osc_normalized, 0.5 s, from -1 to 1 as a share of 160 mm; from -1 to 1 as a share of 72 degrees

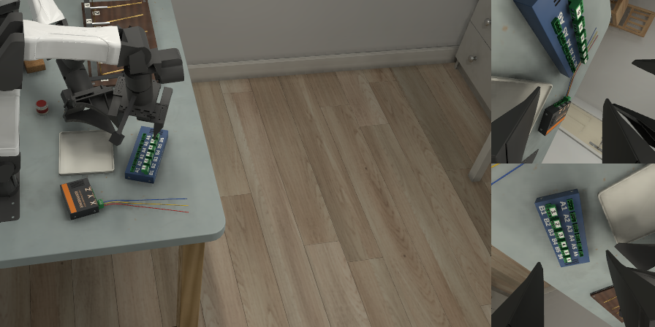R 374 -288 129, 6 24 -97, -94 35 3, 75. L 329 -206 82, 29 -82 -49, 25 -43 87, 75. Camera 279 -1362 1248, 21 63 -75, 97 -22 9

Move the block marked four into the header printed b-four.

done
